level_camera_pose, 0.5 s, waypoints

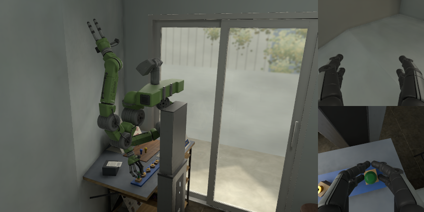R -129 1019 1648, 43 83 -35, -62 -1 -78, 0, tips 18 -8 147, 18 8 147, -18 24 147, -18 -24 147. L -354 -3 1476, -46 -68 57, 10 60 79, 126, tips 18 74 147, 18 -74 147, -18 -74 147, -18 74 147. Base. Camera 1099, 0 28 96, 100 -2 0
R468755662543583465438499422000t500500500i500500500m500500500r500500500 L411499619454432557510560579126t500500500i500500500m500500500r500500500 B500500500

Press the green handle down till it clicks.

R468750662543583465438499422001t500500501i500501500m500501500r500499500
